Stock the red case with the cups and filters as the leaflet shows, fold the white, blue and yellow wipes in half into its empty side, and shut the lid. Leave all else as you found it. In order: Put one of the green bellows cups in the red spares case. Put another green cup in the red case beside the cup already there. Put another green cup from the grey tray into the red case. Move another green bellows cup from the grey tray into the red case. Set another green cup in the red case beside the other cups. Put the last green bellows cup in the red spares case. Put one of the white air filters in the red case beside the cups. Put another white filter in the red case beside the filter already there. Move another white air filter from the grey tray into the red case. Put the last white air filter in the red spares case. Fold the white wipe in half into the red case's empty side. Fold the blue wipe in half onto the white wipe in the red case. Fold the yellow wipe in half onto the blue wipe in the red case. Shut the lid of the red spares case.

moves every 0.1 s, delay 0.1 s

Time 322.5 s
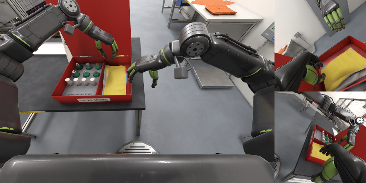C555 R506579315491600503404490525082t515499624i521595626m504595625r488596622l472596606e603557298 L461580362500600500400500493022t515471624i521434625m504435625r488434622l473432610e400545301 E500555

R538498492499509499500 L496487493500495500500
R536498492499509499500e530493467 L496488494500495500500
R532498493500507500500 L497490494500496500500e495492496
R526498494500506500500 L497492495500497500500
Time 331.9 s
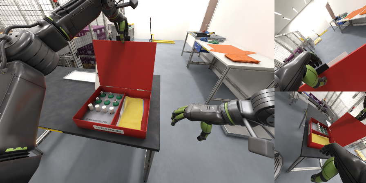C537 R545584299493600505421491560082t515499624i521595626m504595625r488596622l472596606e629560245 L482526404506596529482529406042t515481624i521424625m504424626r488424622l473423609e431520313 E512538

Lt500496500i500505500m500505500r500505500l500506500
Li500505500m500505500r500505500l500505500
Lt500496500i500505500m500505500r500505500l500505500
Lt500496500i500505500m500505500r500505500l500505500
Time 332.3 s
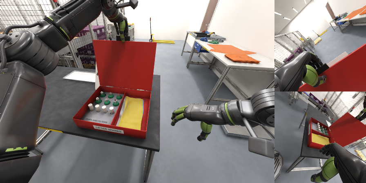C537 R545584299493600505421491560082t515499624i521595626m504595625r488596622l472596606e629560245 L482526404506596529482529406032t515477624i521430625m504430626r488430622l472429609e431520313 E512538

Lt500496500i500505500m500506500r500505500l500505500
Lt500495500i500505500m500506500r500505500l500505500
Lt500495500i500505500m500506500r500505500l500504500
Lt500495500i500505500m500506500r500505500l500505500
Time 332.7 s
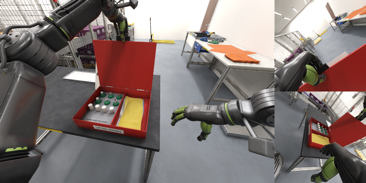C537 R545584299493600505421491560082t515499624i521595626m504595625r488596622l472596606e629560245 L482526404506596529482529406021t515472624i521436625m504437626r488436622l472436609e431520313 E512538

Lt500495500i500505500m500506500r500505500l500504500
Lt500495500i500505500m500506499r500506500l500505500
Lt500495500i500505500m500506499r500506500l500499500
Lt500495500i500505500m500500499r500506500
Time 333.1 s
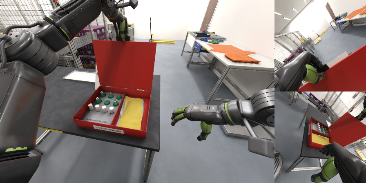C537 R545584299493600505421491560082t515499624i521595626m504595625r488596622l472596606e629560245 L482526404506596529482529406008t515466624i521443625m504444626r487442622l472441609e431520313 E512538

Lt500500499i500506500r500501499
Lt500495498i500502499m500502499r500503499
Lt501490497i499504497m500504499
Lt501489497r500502499
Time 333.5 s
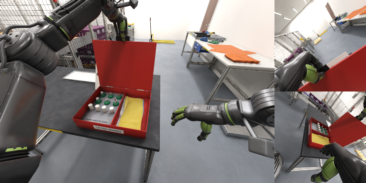C537 R545584299493600505421491560082t515499624i521595626m504595625r488596622l472596606e629560245 L482526404506596529482529406006t515466624i521446627m504445625r487445622l472439609e431520313 E512538

Lr501503499
hold
Lt501492498
hold
L499499499500499500500
hold
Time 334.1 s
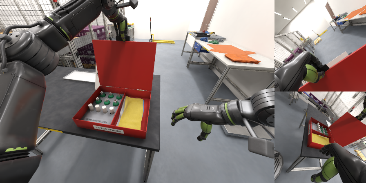C537 R545584299493600505421491560082t515499624i521595626m504595625r488596622l472596606e629560245 L482526404506596529482529406004t515464624i521445625m504445625r488445622l472439609e431520313 E512538

hold
L499498496501500500500
L498498492
L497497489502500499500
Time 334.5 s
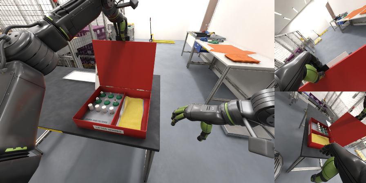C537 R545584299493600505421491560082t515499624i521595626m504595625r488596622l472596606e629560245 L481526403505596529482529406004t515464624i521445625m504445625r488444623l472439609e431520312 E512538

L497497486503500499500
L496497484503500499500
L496497482503500499500
L496497480503500499500e481498492
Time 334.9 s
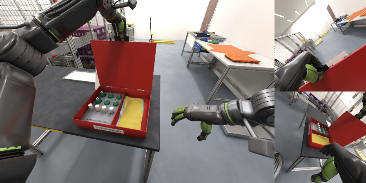C537 R545584299493600505421491560082t515499624i521595626m504595625r488596622l472596606e629560245 L480526397506594533482533407004t515464624i521445625m504445625r488445622l472439609e424520311 E512538

L495498478503500500500e481497490
L495498477503499499500
L495498478503499499500
L495499478504500499500
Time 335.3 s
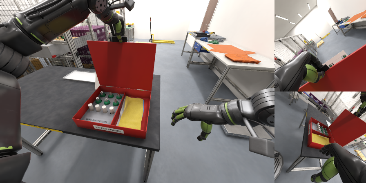C537 R545584299493600505421491560082t515499624i521595626m504595625r488596622l472596606e629560245 L479525389507593537483538409003t515464624i521446625m504446625r488445622l472439609e415520307 E512538

L495500478504500499500i500502499m500504498
L495500478503500499500
L495500478503500499500
L495501478504500500500
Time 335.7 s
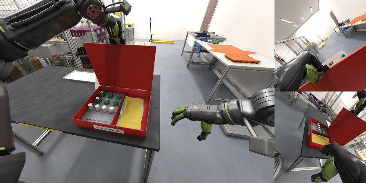C537 R545584299493600505421491560082t515499624i521595626m504595625r488596622l472596606e629560245 L477526380508590542483543411003t515464625i521446624m504446625r488445622l472439609e407521303 E512538

L495502478504500500500
L495502478503500499500
L495503479503500499500e487502491
L495503480503500499500e488501491
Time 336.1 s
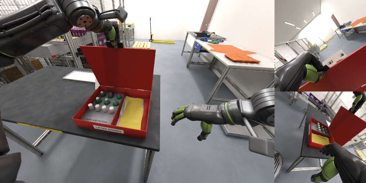C537 R545584299493600505421491560082t515499624i521595626m504595625r488596622l472596606e629560245 L475528371509588547484548414003t515464625i521446624m504446625r488446622l472439609e401524300 E512538

L496503481503500500500
L496503484503500500500
L497502486
L497502489501500500500t499491497i500501500
